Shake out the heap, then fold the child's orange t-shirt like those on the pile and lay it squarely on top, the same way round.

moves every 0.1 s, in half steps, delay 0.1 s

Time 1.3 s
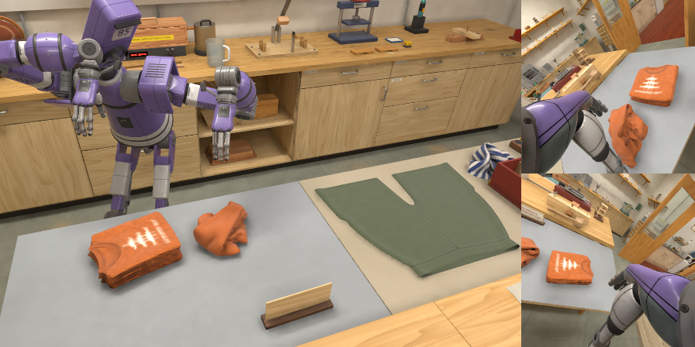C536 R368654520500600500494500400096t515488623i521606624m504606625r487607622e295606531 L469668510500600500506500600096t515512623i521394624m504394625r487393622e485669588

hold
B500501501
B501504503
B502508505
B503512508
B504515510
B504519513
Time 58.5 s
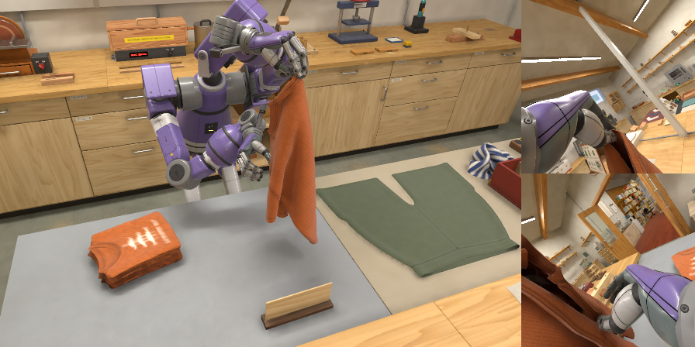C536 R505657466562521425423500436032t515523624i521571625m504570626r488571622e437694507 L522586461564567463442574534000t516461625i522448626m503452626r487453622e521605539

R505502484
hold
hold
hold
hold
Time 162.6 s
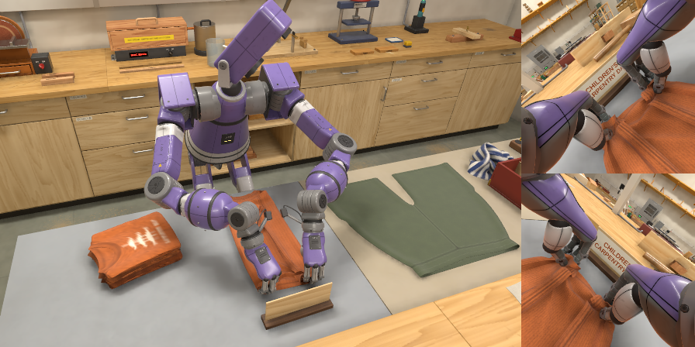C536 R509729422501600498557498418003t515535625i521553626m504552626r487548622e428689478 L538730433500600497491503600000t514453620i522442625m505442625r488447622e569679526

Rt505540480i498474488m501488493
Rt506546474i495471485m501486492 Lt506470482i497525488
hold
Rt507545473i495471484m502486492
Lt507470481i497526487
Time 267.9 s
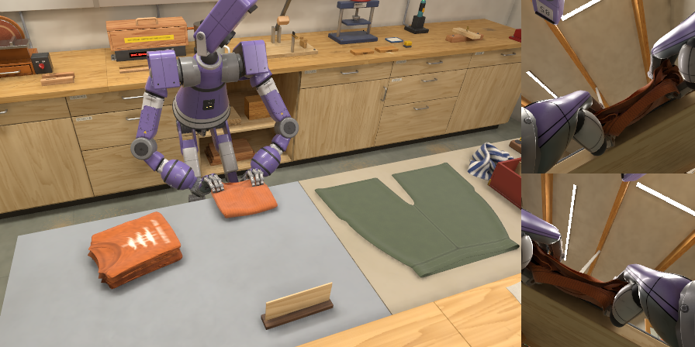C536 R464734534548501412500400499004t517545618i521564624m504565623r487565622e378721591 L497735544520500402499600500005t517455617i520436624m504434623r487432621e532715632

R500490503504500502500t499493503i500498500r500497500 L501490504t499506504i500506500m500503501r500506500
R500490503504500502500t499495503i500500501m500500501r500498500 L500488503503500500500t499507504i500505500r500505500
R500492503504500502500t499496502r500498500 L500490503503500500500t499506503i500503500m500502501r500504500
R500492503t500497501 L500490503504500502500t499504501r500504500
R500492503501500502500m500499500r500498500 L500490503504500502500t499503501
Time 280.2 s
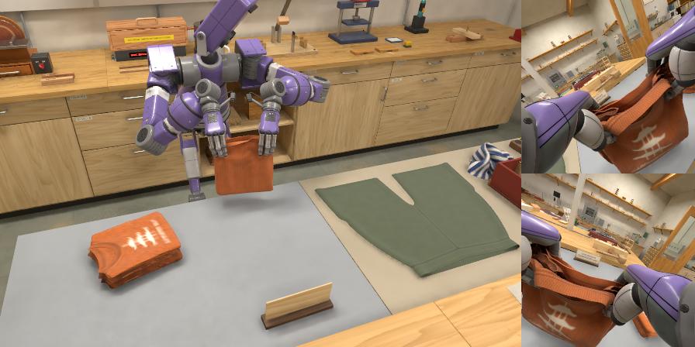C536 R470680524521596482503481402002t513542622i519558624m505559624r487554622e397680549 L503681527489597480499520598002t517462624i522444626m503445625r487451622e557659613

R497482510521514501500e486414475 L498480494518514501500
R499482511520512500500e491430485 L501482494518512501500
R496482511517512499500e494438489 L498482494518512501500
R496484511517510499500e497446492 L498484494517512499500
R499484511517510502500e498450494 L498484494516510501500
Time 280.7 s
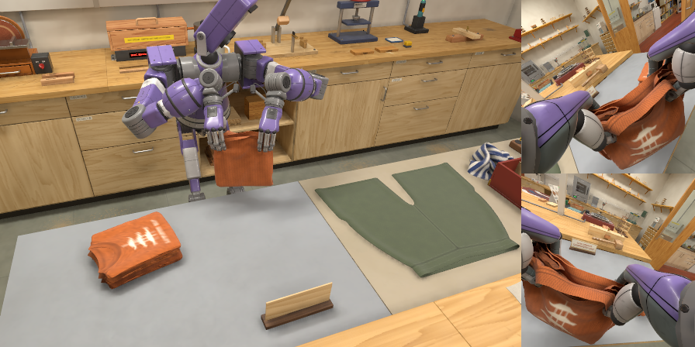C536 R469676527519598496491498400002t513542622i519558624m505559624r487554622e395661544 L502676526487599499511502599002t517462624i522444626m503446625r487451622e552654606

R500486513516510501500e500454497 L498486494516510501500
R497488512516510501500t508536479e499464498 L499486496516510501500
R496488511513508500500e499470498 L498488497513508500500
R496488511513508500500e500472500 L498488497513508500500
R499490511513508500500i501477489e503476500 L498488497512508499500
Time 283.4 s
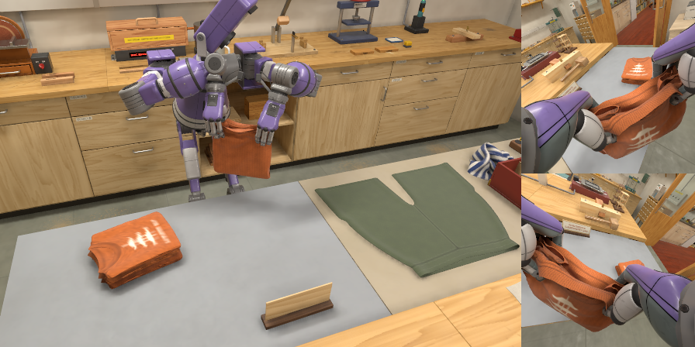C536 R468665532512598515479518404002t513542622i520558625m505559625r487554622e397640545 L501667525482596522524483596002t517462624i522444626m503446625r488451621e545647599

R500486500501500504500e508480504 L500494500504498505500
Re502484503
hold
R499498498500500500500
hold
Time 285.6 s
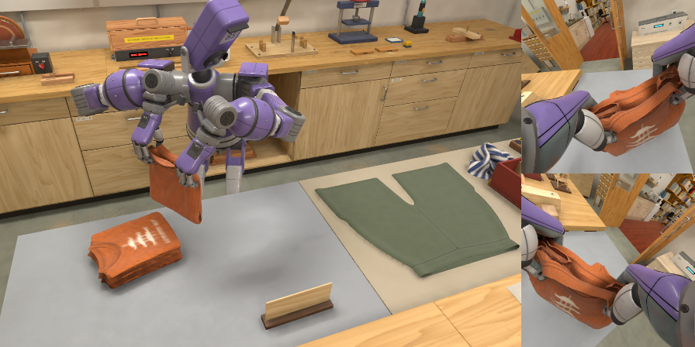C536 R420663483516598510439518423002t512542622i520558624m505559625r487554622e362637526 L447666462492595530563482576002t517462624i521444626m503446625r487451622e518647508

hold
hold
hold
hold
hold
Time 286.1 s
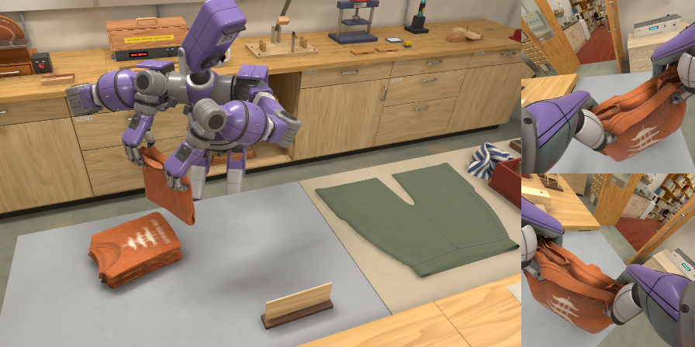C536 R418663482516598510438518424002t512542622i520558625m505559625r487554622e361637526 L445666461492595529564483575002t517462624i521444626m503446625r487452622e517647506

hold
hold
hold
hold
hold
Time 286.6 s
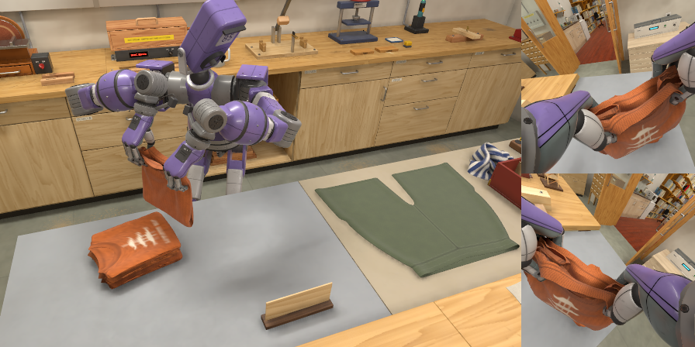C536 R418663482516598510438518424002t512542622i520558625m505559625r487554622e361637525 L445666460492595529564483575002t517462624i521444626m503446625r487452622e517647506

hold
hold
hold
hold
hold
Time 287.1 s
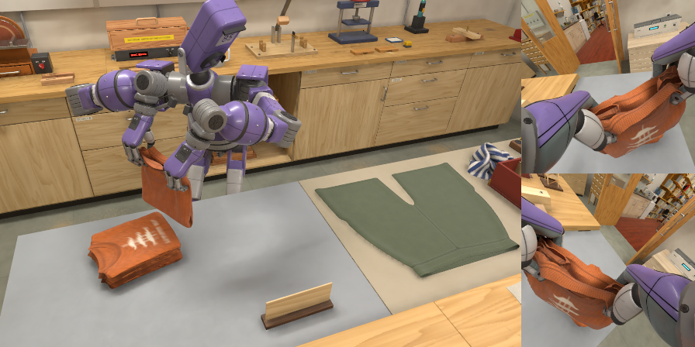C536 R418663482516598510438518424002t512542622i520558624m505559625r487554622e361637525 L444666460492595529564483575002t517462624i521444626m503446625r487452622e517647506

hold
hold
hold
hold
hold
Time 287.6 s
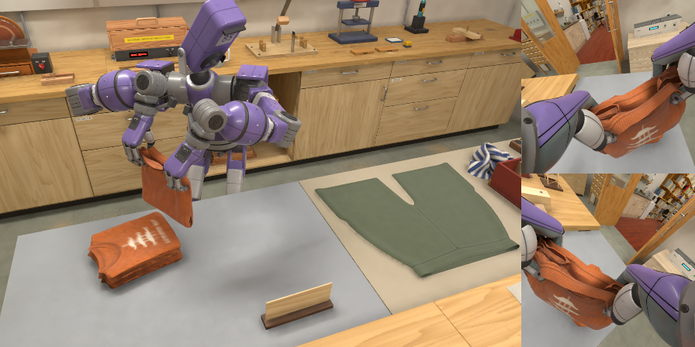C536 R418663482516598510438518424002t512542622i520558625m505559625r487554622e361637525 L444666460492595529564483575002t517462624i521444626m503446625r487452622e517647506

hold
hold
hold
hold
hold
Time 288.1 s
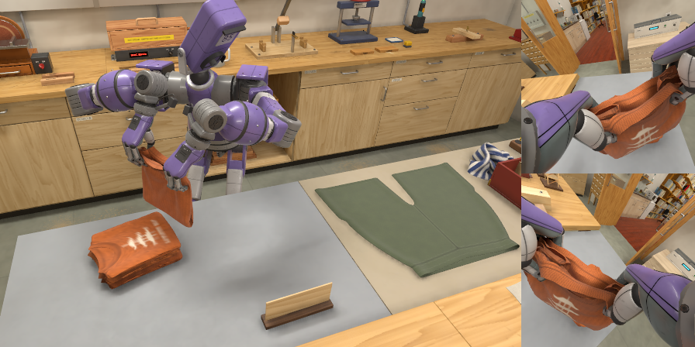C536 R418663482516598510438518424002t512542622i520558624m505559625r487554622e361637525 L444666460492595529564483575002t517462624i521444626m503446625r487452622e517647506

hold
hold
hold
hold
hold
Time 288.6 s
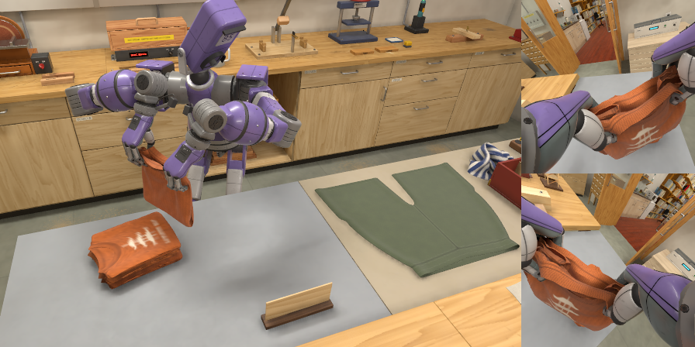C536 R418663482516598510438518424002t512542622i520558625m505559625r487554622e361637525 L444666460492595529564483575002t517462624i521444626m503446625r487452622e517647506

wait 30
R504500502 L504500502
R505500504 L506500505 B502499498
R509500505500498500500 L511500507500498500500 B503498497
R512500506 L512500509 B505498495
R515500509500498500500 L516500511500498500500 B506498494
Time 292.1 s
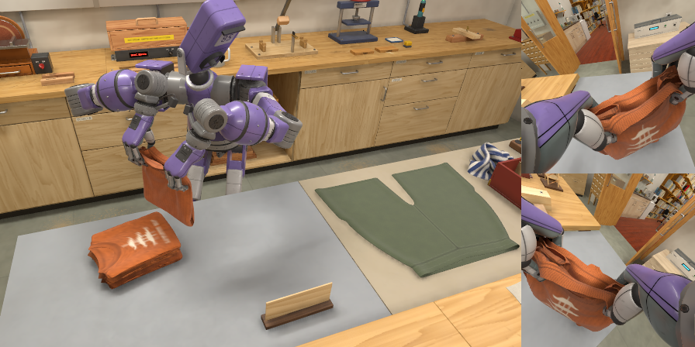C536 R418663482516598510438518424002t512542622i520558625m505559625r487554622e361636525 L444666461492595529564483575002t517462624i521444626m503446625r487452622e518648505

R520500513500498500500 L523500513 B507497493
R523500513500496500500 L527500515500496500500 B508497493
R524500514 L526500518 B509496492
R528500516500496500500e516488495 L530500520502496499500 B511496490
R529500515500496500500e515486496 L532500521502496499500 B511495489
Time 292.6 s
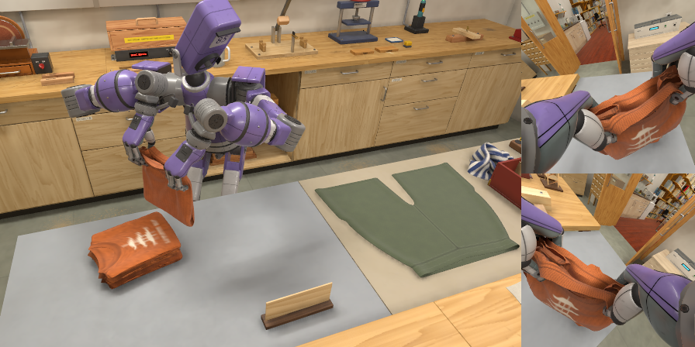C536 R418663482516598510438518424002t512542622i520558625m505559625r487554622e360636522 L445666461492595529564483575002t517462624i521444626m503446625r487452622e520649503

R531500517500496500500 L536500523500496500500 B512495489
R534500522502494499500 L538500526501496502500 B513495488
R537500522502494499500 L541500527501496502500 B514494487
R539502521500496500500e522490493 L541500524502494499500 B514494487
R538500523500494500500e525486493 L542500528502494499500 B515494486
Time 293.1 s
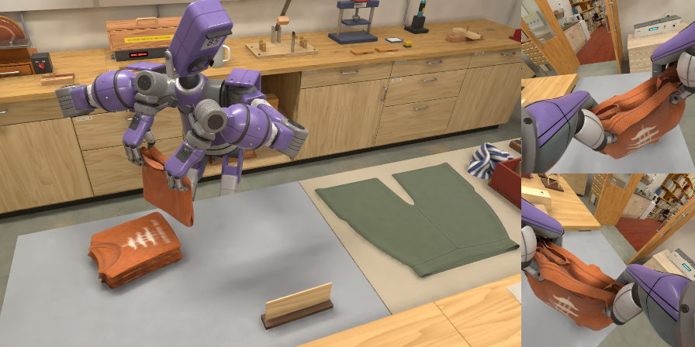C536 R418663482516598509438518424002t512542622i520558625m505559625r487554622e357633517 L445666461491595529564483575002t517462624i521444626m503446625r487452622e522651497

R540498525500494500500e525486493 L543498530500494500500 B515494486
R541498524500494500500 L546500530500496500500 B515494485
R540500525503494500500 L545500529500496500500 B516493485
R541500527502494499500 L546500530500494500500 B516493485
R541500524500494500500 L546500530502494499500 B516493485
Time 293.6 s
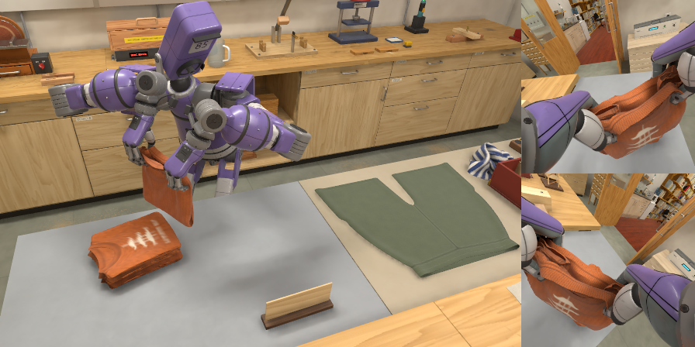C536 R418663482516598510438518424002t512542622i520558625m505559625r487554622e355631511 L445666461491595528564484575002t517462624i521444626m503446625r487452622e524652493

R541500524500494500500 L544500531502494499500 B516494485
R542500525500494500500e531486494 L546498530500494500500 B516494485
R538500523500494500500 L544500527501496502500 B515494486
R537500522500496500500 L541500527503496500500 B514494487
R537500522500496500500 L540500529502494499500 B514494487
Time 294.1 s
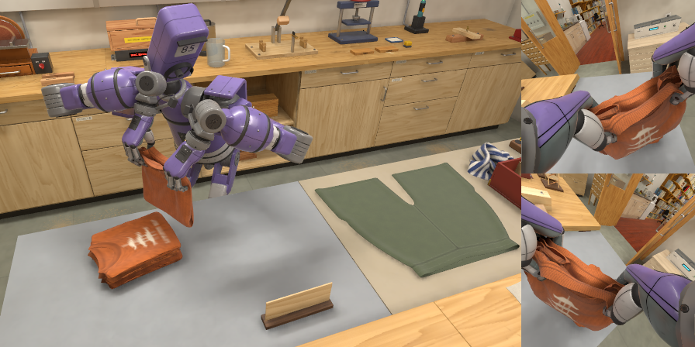C536 R418663482516598510438518424002t512542622i520558625m505559625r487554622e354629507 L444666461491595529565483574002t517462624i521444626m503446625r487452622e525652491

R537500522500496500500 L541500527 B514494487
R534498522502494499500 L538500523500496500500 B513494487
R530500520 L534500522500496500500 B512495488
R529500518500496500500 L533498523500496500500 B511496490
R528500516500496500500 L532498521500496500500 B511496491
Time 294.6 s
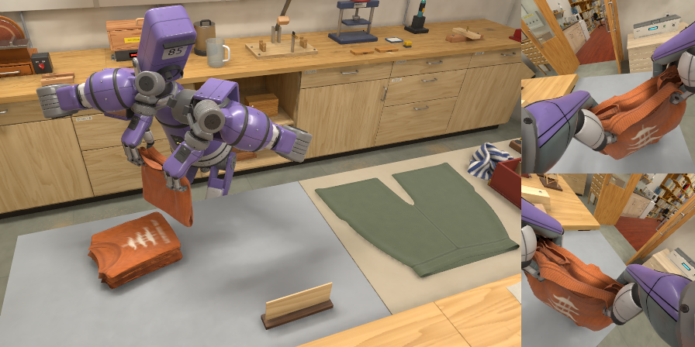C536 R418663482516598510437518424002t512542622i520558625m505559625r487554622e353627503 L444666461492595529565483574002t517462624i521444626m503446625r487452622e525651491

R525500513500496500500 L529500518502496499500 B510496491
R521500511 L524500514 B508496492
R519498511500498500500 L520500513500498500500 B507497493
R517498512 L517498512 B506498494
R512500509500498500500 L515500509500498500500 B505498495
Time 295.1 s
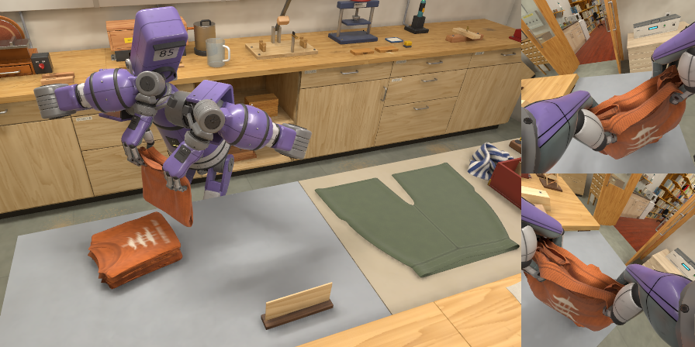C536 R418663482516598509437518424002t512542622i520558625m505559625r487554622e353626500 L444666461492595529565483574002t517462624i521444626m503446625r487452622e525650492

R509500505 L512500506 B504498497
R505500504
L502500503 B501500499
hold
hold
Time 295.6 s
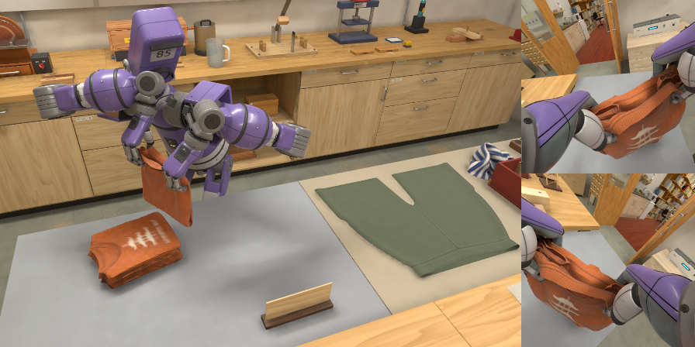C536 R418663482516598509437517424002t512542622i520558625m505559625r487554622e352626499 L444666461492595529565483574002t517462624i521444626m503446625r487452622e525649493

hold
hold
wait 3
R500500500500502500500 L496500498500502500500
R500502500500504500500e499486506 L494502495500504500500
R498504501500506500500e499480508 L491502492502506499500
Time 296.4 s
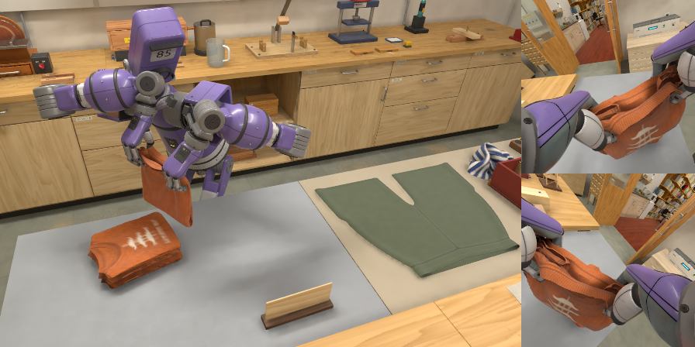C536 R418663482516598509437518424002t512542622i520558625m505559625r487554622e352626499 L444666460492595529565483574001t517462624i521444626m503446625r487452622e524650492

R498502501502508499500e496482508 L491502492502508499500
R498504501500508497500e498484507 L489502493499508498500
R498504501500508497500e501484507 L489504493499508498500
R498506501502508499500e501484507 L488504491500508500500
R498506501502510499500e501484507 L490506490502510499500
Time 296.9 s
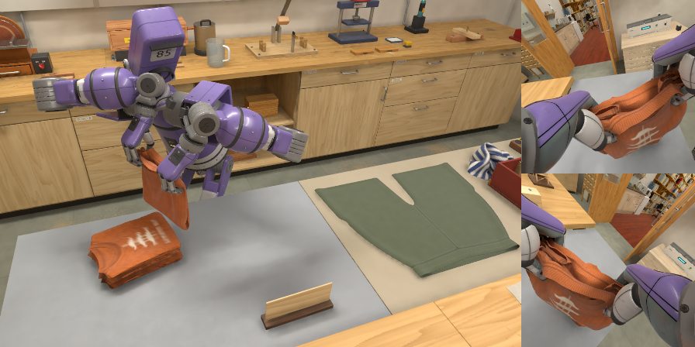C536 R417664482518598509432519429002t512542622i520558624m505559625r487554622e352620502 L441667458496595530570482569001t517462624i521444626m503446625r487452622e521651487

R497506500499510498500 L490506490500510497500
R497508500500510500500e501486507 L488508491500510497500
R497510500502510499500e502484509 L489510493500510500500
R498510501500512497500e501486507 L491510492500510500500
R498510501500512497500e501486507 L491510492500512497500
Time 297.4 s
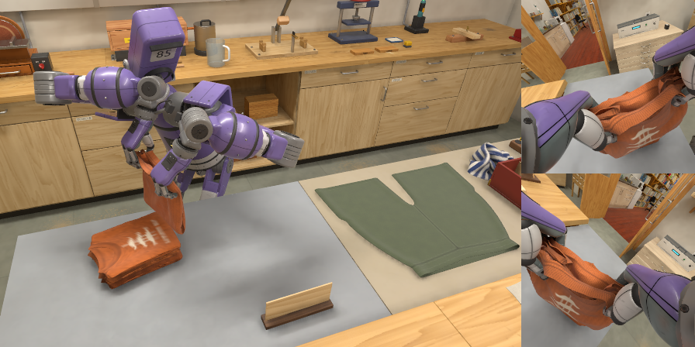C536 R417667482520598507426520436002t512542622i520558624m505559625r487554622e352617504 L438669456499595531576481562001t518462624i521444626m503446625r487452622e518652483

R497512500502510499500e501486507 L489510493500512497500
R496512498502508499500e499490506 L491512495502508499500
R498514497500504497500e495494504 L494514495502504499500
R496518498502502496500e493502501 L495518496502502496500
R495520496503502498500 L495518496
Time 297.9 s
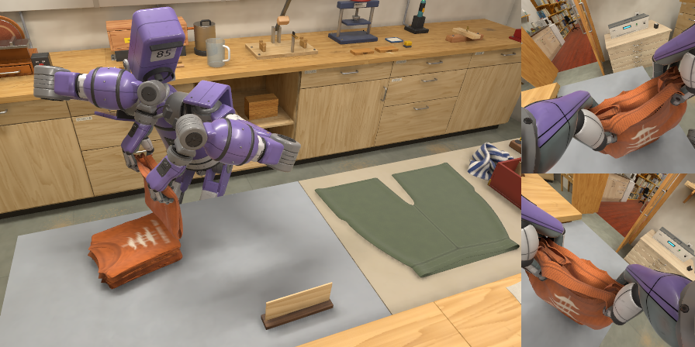C536 R416669482522597506422522442002t512542622i520558624m505559625r487554622e352615505 L436672454503595531580479556001t518462624i521444626m503446625r487452622e515653480

R494518495503502498500 L494518495502502496500
R492516493504502495500 L492516493504502495500
R485514491505500494500 L485512491505500494500
R480512487507500492500 L480510487507500492500
R478510484507500489500 L477510483507500489500
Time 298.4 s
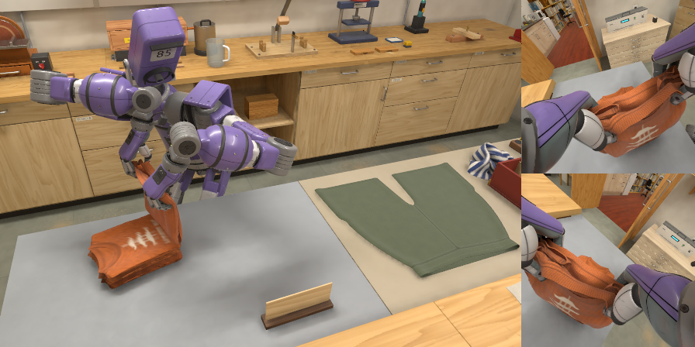C536 R414674480526596509422527443002t512542622i520558624m505559625r487554622e348618504 L434677453508594534580473554001t518462624i521444626m503446625r487452622e512655477

R475508481509500488500 L475510481507500489500
R473508481507500489500 L474508482507500489500
R473508481505500491500 L475508481507500489500
R477510483505500491500 L478510484505500491500
R478512484507500492500 L479510486504500492500
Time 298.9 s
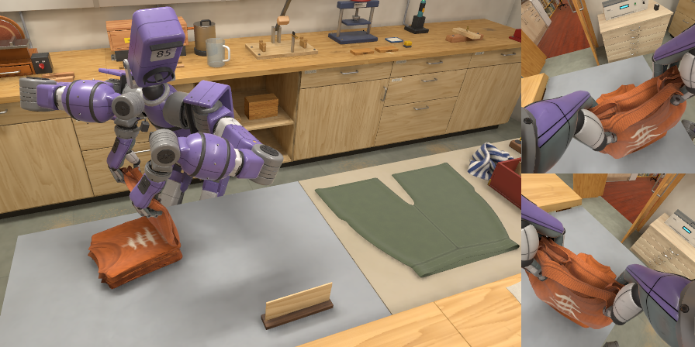C536 R407677475536592515425538446002t512542622i520558624m505559625r487554622e337625505 L428679448518590541576461552001t518462624i521444626m503446625r487452622e499656467

R479512486507500492500 L482512486505500494500
R482512486505500494500 L482512486505500494500
R482512486505500494500 L483512488505500494500
R483514488505500494500 L484512489504500492500
R483514488502500493500 L486514488502500493500
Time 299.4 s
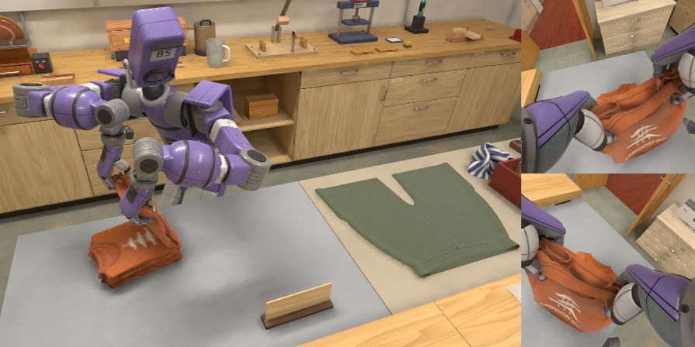C536 R403679472541589520428545447002t512542622i520558624m505559625r487554622e332629506 L423682445523587544574455550001t518462624i521444626m503446625r487452622e493657464

R486514488502500493500 L487512490504498495500
R488514491504500495500 L488512491504498495500
R488514491504500495500 L488512491504500495500
R488512491504498495500 L488512491504500495500
R487512493504500495500 L489510493
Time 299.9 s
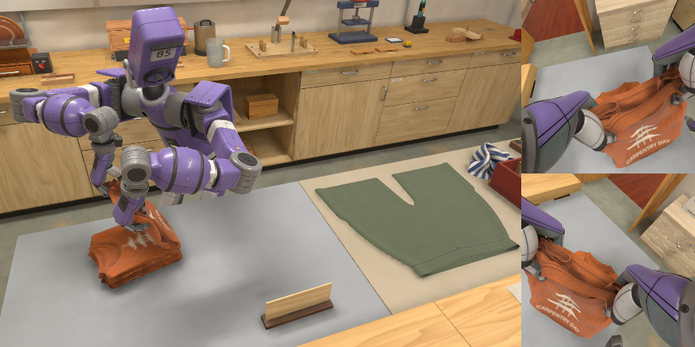C536 R399683470546586523431551449002t512542622i520558624m505559625r487554622e328634507 L420685443527584547571449549001t518462624i521444626m503446625r487452622e487658461

R489510493502500496500 L491510495502500496500
R492510493503500498500 L492510496502500496500
hold
hold
hold
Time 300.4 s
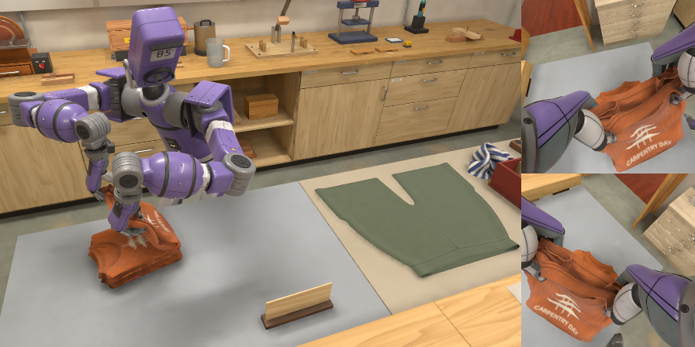C536 R397686468549583525433555450002t512542622i520558624m505559625r487554622e326637508 L418688441530582549569446548001t518462624i521444626m503446625r487452622e484658460

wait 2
L499500498
R497502500500500497500 L499502498502500499500
R496506498 L496506498503500498500
R492512496502500496500 L492510496502500496500
R491516495504500495500 L492514493504500495500
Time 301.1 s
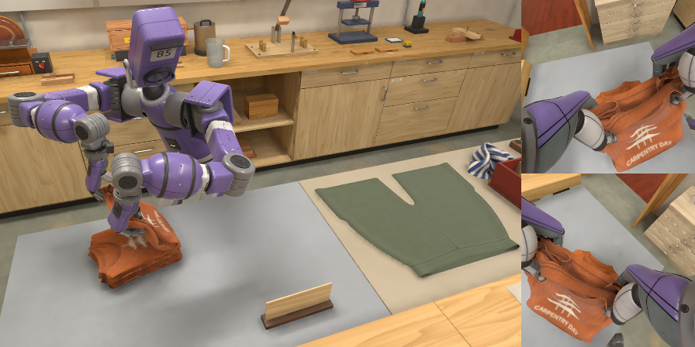C536 R396686468550583525434555450002t512542622i520558624m505559625r487554622e325638508 L417688441531581550568445548001t518462624i521444626m503446625r487452622e482658459

R489518493504500495500 L492516493504500495500
R489518493504498495500 L491518495504500495500
R488518494504498492500 L491518495505500494500
R488522494504500492500e489512506 L488520494504498492500
R487522493505500494500e488514507 L487520493504498492500
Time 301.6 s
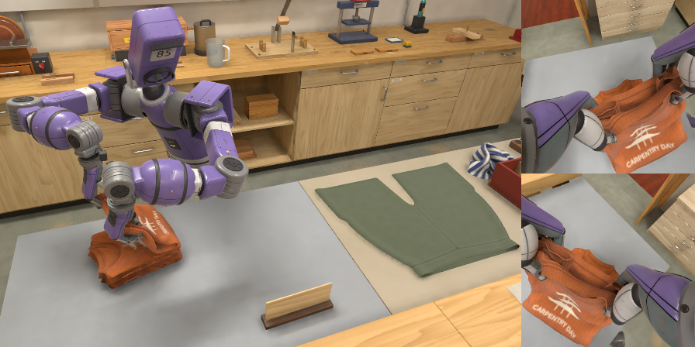C536 R394691466555579528438561451002t512542622i520558624m505559625r487554622e322643510 L415693440535577553565439546001t518462624i521444626m503446624r487452622e477660458

R488524491505500494500e489518506 L488522491504500492500
R488526491504500492500 L488524491505500494500
R485526491504500492500 L487524493504500495500
R487526493504500492500 L488524494502500493500
R488526491502500493500 L487524493502500493500
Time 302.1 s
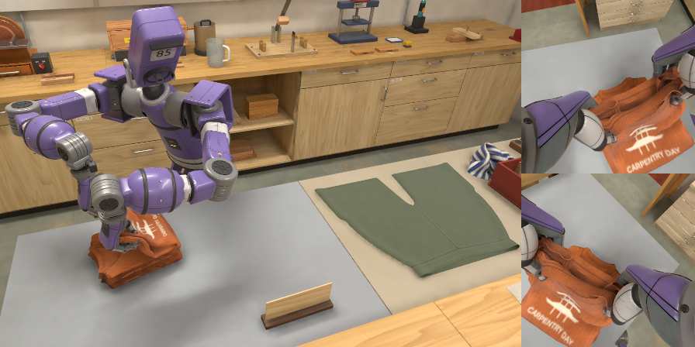C536 R390698464560574532442567454002t512542622i520558624m505559625r487554622e319648511 L412699438540573556560433544001t518462624i521444626m503446624r487452622e470661457

R487526493504500495500 L488524491502500493500
R487526493504498495500 L489524493502500493500
R489526493502500493500 L491522495504498495500
R492524493502500493500 L491522495504500495500
R494522495 L494522495502500496500
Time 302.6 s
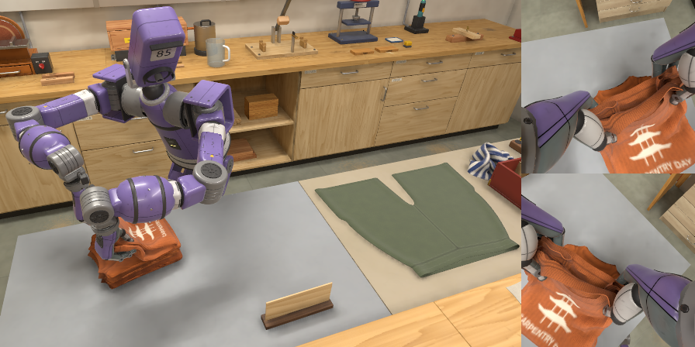C536 R388704462564570533446571455002t512542622i520558624m505559625r487554622e318653512 L409704436543569558556429542001t518462624i521444626m503446624r487452622e465663456

R495522496502500496500 L495522496501500494500
R496520498502500496500 L496520498501500494500
R496518498502500496500 L496516498502500496500
R496512498 L498510497
L499504498
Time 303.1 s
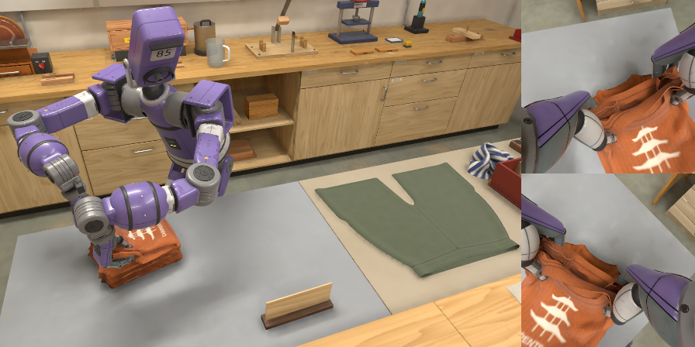C536 R386709462566566535449574456002t512542622i520558624m505559625r487554622e317657513 L408710435546566559553426541001t517462624i521444626m503446624r487452622e460665456

hold
hold
hold
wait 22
R503492500498500501500 L503492500498500501500
R504482502498500504500 L504484502498500504500e517488499
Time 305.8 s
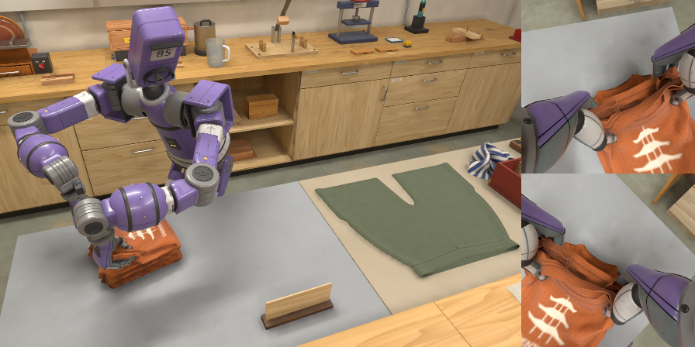C536 R386710461566566535449574456002t512542622i520558624m505559625r487554622e317657513 L408710435546566559553426541001t517462624i521444626m503446624r487452622e461665456

R505476504499500506500 L505478504498500504500
R505474504498500507500 L505476504496500505500
R506472505498500507500 L505474504498500507500
R508470507498500507500e503472498 L506474505496500508500
R511470507496500508500e506470495 L509472505496500508500
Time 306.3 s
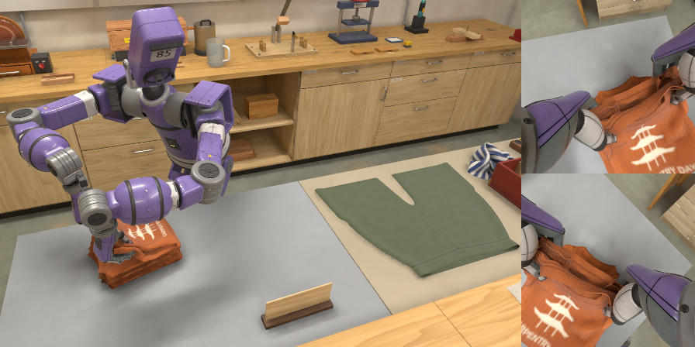C536 R387704462563570533445570455002t512542622i520558624m505559625r487554622e318653512 L409705436543569557556429543001t518462624i521444626m503446624r487452622e465662456

R511470507496502508500e508474494 L511470507496500508500
R512466509496502508500e508472497 L512468509496500508500
R515464509496500508500 L513468510496500508500
R516462511495500509500 L516466511496500508500
R519464515495500509500 L518468514497500510500
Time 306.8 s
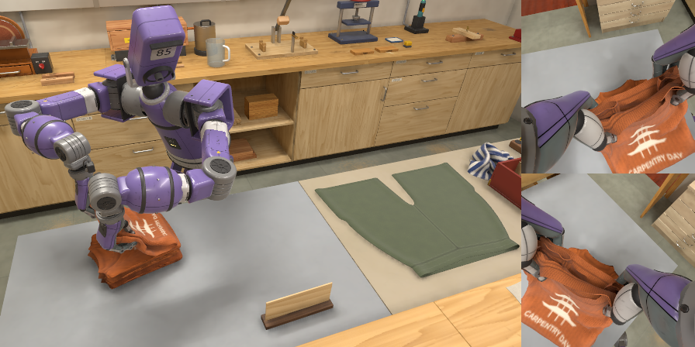C536 R390695464558576530440564453002t512542622i520558624m505559625r487554622e320645511 L411697438538575554562436546001t518462624i521444626m503446625r487452622e472659457

R522460516493500511500 L521460514494500512500
R525460519494500512500 L523462517493502511500
R527460519494502512500 L526462518493502511500
R529462521493502511500 L527464519494500512500
R530464522493500511500 L529466521494500512500
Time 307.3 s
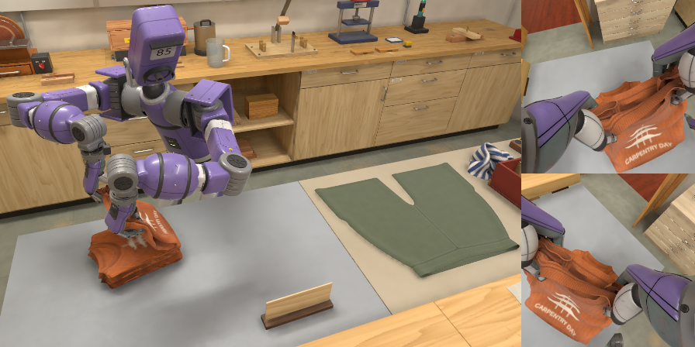C536 R396686468550583525433555450002t512542622i520558624m505559625r487554622e325637509 L417687442531581549568445548001t518462624i521444626m503446625r487452622e482657459

R532466521493500511500 L529468521493502511500
R533468523493500513500e535460493 L530470522493502511500
R535470526493500513500e539456495 L533472523493500513500
R536470527491500512500 L534472524493500513500
R535472526491500512500 L534472524491500512500
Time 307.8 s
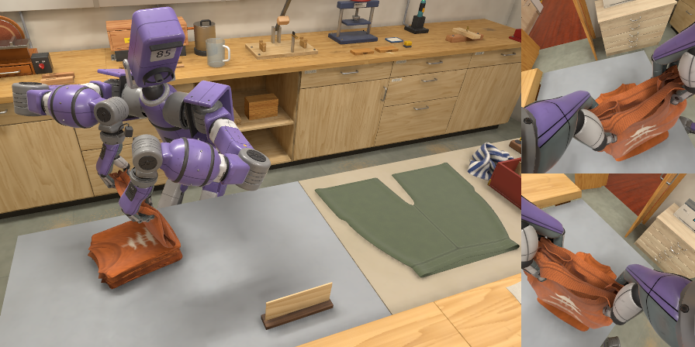C536 R404677474540590519427543447002t512542622i520558625m505559625r487554622e333627506 L424679447521588543574456551001t518462624i521444626m503446625r487452622e495656465

R531480524493502511500 L530480522493500511500
R530486520493502511500 L529486521493500511500
R527490519495500509500 L527490519495500509500
R526490520496500505500 L526492518498500507500
R526492520498500504500 L523492517498500504500
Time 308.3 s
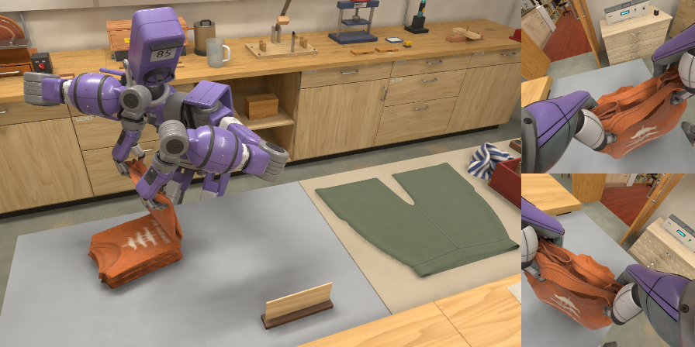C536 R412672480531594512423532444002t512542622i520558625m505560625r487554622e344619505 L433674453512592537578468554001t518462624i521444626m503446625r487452622e507655473

R523494517498500504500 L523494517498500504500
R522496516496500505500e528478504 L522496516498500504500
R521496514e527472509 L521496514498500504500
R517498512498500504500e523474510 L517496512498500504500
R513498510498498504500e520476510 L512498509495500504500
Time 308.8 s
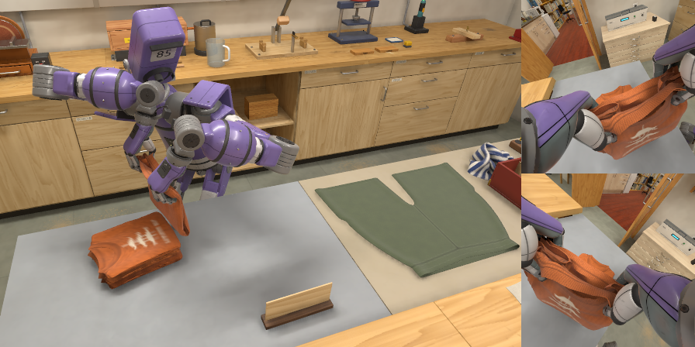C536 R418670484527596509422527444002t512542622i520558625m505560625r487554622e352614505 L439673457508593535579472555001t518461624i522444626m503446625r487452622e515654480

R508498507498500504500e516478511 L506500505497500502500
R504500502e510482510 L505500504
R503504500498500501500e505490506 L503504500500500503500
R500506500 L500506500
R500510500 L500510500
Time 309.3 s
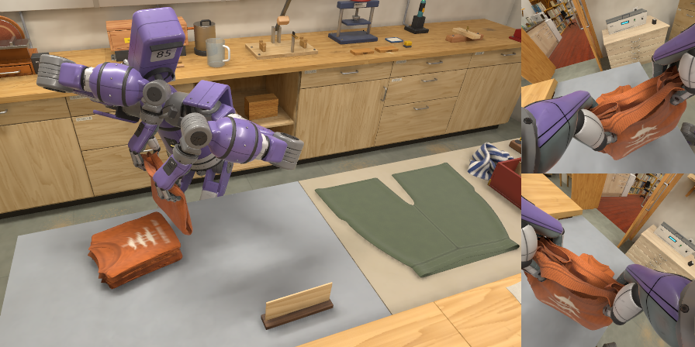C536 R420671486524597508421524443002t512542622i520558625m505560625r487554622e356609508 L440673458506594533580476555001t518461624i522444626m503446625r487452622e519653484

R500512500 L500512500
R501514502 L500514500
R501514502 L501514502
R500514500 L500514500
R500514500 L500514500
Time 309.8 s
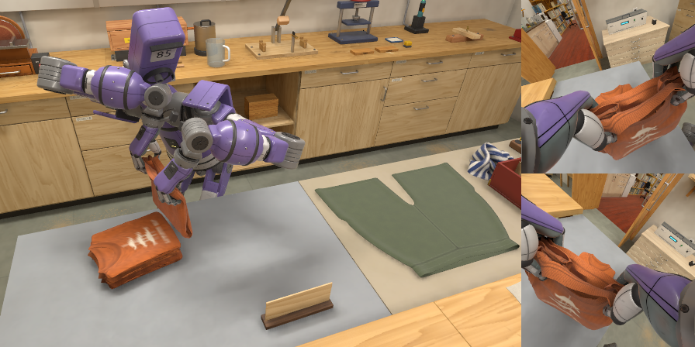C536 R421674486524597508421524443002t512542622i520558625m505560625r487554622e356610507 L441677459506594533580476555001t518461624i522444626m503446625r487452622e520654485

R500514500 L500514500
R500512500 L500514500
R500508500
hold
hold
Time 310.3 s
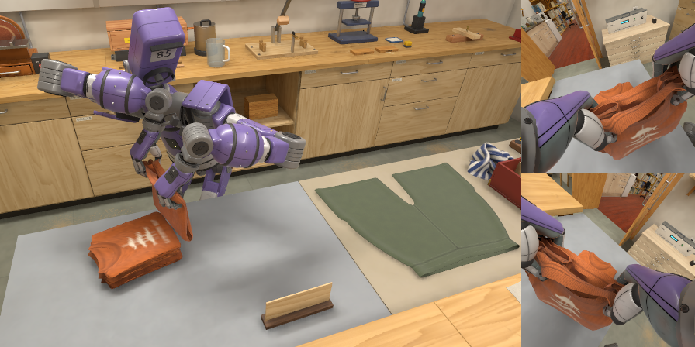C536 R421677486524597508421524443002t512542622i520558625m505560625r487554622e356611506 L441680459506594533580476555001t518461624i522444626m503446625r487452622e520654486

hold
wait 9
R494500495502500499500 L494500495500500497500
R487500490502500496500 L487500490502500496500e483500478
R482502486504500495500 L482502486502502496500
R479502486 L482502486502502496500
